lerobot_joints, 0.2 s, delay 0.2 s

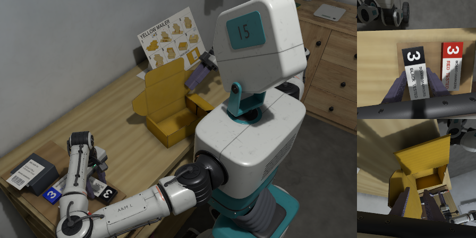R joints 76 74 -74 100 129 -64 -39, 476 -228 167, 17 75 -63, -85 44 29, 40. L joints 75 69 -77 109 85 -91 53, 415 351 47, -2 1 -100, -23 97 1, 55. Torso joints 290. Base. Camera -229 599 1025, 49 -52 -70, -73 -69 0
{"right_j1.pos": 75.9, "right_j2.pos": 74.0, "right_j3.pos": -73.6, "right_j4.pos": 100.1, "right_j5.pos": 129.2, "right_j6.pos": -63.7, "right_j7.pos": -39.0, "right_grip.pos": 31, "left_j1.pos": 75.0, "left_j2.pos": 69.3, "left_j3.pos": -77.3, "left_j4.pos": 109.3, "left_j5.pos": 84.9, "left_j6.pos": -91.4, "left_j7.pos": 52.5, "left_grip.pos": 43, "t1.pos": 290.3, "forward.pos": 0.0, "left.pos": 0.0, "turn_left.pos": 0.0}

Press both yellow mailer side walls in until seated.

{"right_j1.pos": 75.9, "right_j2.pos": 74.0, "right_j3.pos": -73.7, "right_j4.pos": 100.1, "right_j5.pos": 129.2, "right_j6.pos": -63.7, "right_j7.pos": -39.1, "right_grip.pos": 31, "left_j1.pos": 73.1, "left_j2.pos": 69.3, "left_j3.pos": -78.0, "left_j4.pos": 109.1, "left_j5.pos": 83.3, "left_j6.pos": -89.0, "left_j7.pos": 52.3, "left_grip.pos": 35, "t1.pos": 290.3, "forward.pos": 0.0, "left.pos": 0.0, "turn_left.pos": 0.0}
